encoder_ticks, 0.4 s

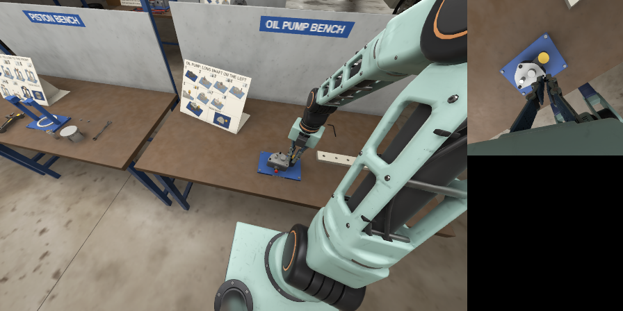R joints 10 18 9 124 -5 39 -156, 415 -12 121, 0 -1 -100, -36 -93 1, 8. Torso joints 395. Base. Camera -10 151 670, 56 13 -82, 22 -98 0
2159,2247,2154,3459,1987,2490,276,8,395,0,0,2048

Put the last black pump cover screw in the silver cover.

2147,2264,2167,3472,1980,2465,269,0,395,0,0,2048
